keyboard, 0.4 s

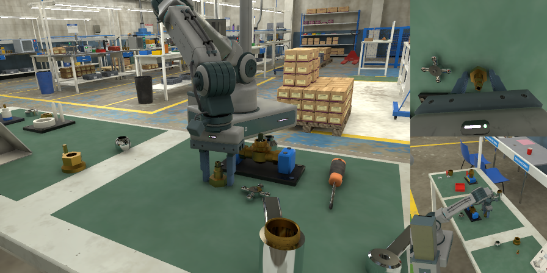R 19 310 620, 0 100 0, -91 0 42, 49. Base. Camera 325, -1 32 95, 100 4 0

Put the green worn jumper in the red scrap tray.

> r17
